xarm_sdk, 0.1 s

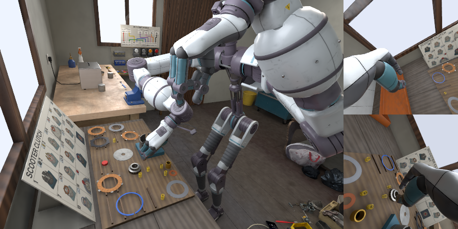R 650 134 111, 22 -35 -91, 93 36 8, 11, tips 21 36 153, 23 80 155, 9 55 93. L 707 439 508, 0 0 -100, -100 0 0, 10, tips 21 -36 153, 23 -79 155, 9 -54 93. Base. Camera 953 734 647, -51 -74 -44, -84 53 8
right.set_servo_cartesian([649.5, 133.7, 111.1, 174.8, 23.9, 109.1])
right.set_gripper_position(77)
right.move_thumb(21.1, 36.2, 153.1)
right.move_index(23.3, 79.8, 154.7)
right.move_middle(8.8, 54.8, 92.8)
left.set_servo_cartesian([707.4, 438.9, 507.5, -180.0, 0.1, -90.0])
left.set_gripper_position(72)
left.move_thumb(21.3, -36.2, 152.9)
left.move_index(23.5, -79.2, 155.0)
left.move_middle(8.6, -54.3, 92.9)
base.move(0.0, 0.0, 0.0)

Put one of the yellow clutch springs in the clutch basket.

right.set_servo_cartesian([646.1, 133.8, 80.4, 174.8, 23.9, 109.1])
right.set_gripper_position(78)
right.move_thumb(20.7, 35.8, 153.6)
right.move_index(22.7, 80.3, 154.8)
right.move_middle(8.3, 54.7, 92.8)
left.set_servo_cartesian([707.3, 439.0, 507.6, -180.0, 0.1, -90.0])
left.set_gripper_position(74)
left.move_thumb(21.6, -36.8, 153.0)
left.move_index(23.5, -79.5, 154.6)
left.move_middle(8.1, -54.3, 93.0)
base.move(0.1, 0.0, 0.0)
